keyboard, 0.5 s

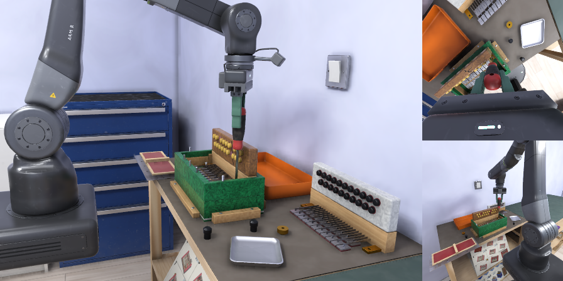R 66 156 858, 0 100 1, -25 1 -97, 31. Base. Camera 387, 0 23 97, 100 -1 0

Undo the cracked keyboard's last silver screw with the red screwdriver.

> w2 k1 q57 x31
